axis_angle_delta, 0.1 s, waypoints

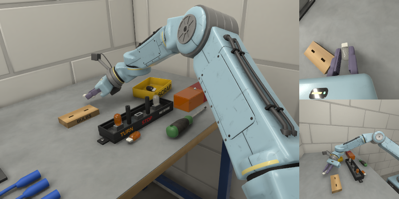R 757 -179 39, 63 57 -52, 64 -76 -6, 18. Camera 87 220 352, 64 -65 -42, -73 -69 -5

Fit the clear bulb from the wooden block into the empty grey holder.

position: -1.9 -0.2 2.3; rotation: 0.61 0.32 -0.73 13.1; gripper: 1.0
